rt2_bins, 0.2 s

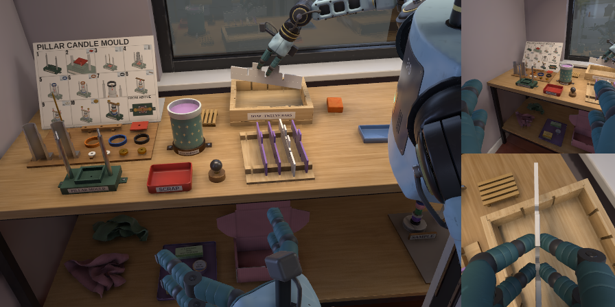R 478 -574 174, 52 -5 -85, -10 -100 0, 0, tips 19 -7 130, 19 6 131, -19 6 131, -19 -8 131. L 315 357 349, 70 -71 -7, -72 -70 -3, 112, tips 19 66 131, 19 -66 131, -19 -66 131, -19 66 131. Base. Camera 211 628 677, 26 -78 -57, -96 -29 -5

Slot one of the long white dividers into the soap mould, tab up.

0 129 102 127 128 127 157 255 128 128 128 128 128 128 128 128 128 128 128 128 128 128 128 128 128 128 0 128 128 128 128 128 128 128 128 128 128 128 128 128 128 128
